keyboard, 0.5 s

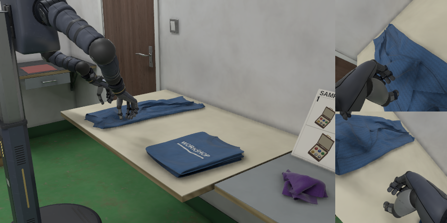R -215 584 1655, -10 99 -13, 63 16 76, 25, tips 15 27 124, 21 67 125, 4 67 126, -12 67 121, -28 69 109. L -344 591 1923, 1 100 2, -88 2 -48, 24, tips 15 -27 124, 21 -66 125, 4 -66 125, -12 -67 122, -27 -69 109. Base. Camera 1489, -1 32 95, 100 2 0

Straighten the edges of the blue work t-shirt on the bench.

R> a40 f8 w35 k1 e1 x1 L> a41 w15 k2 e3 j4 x1
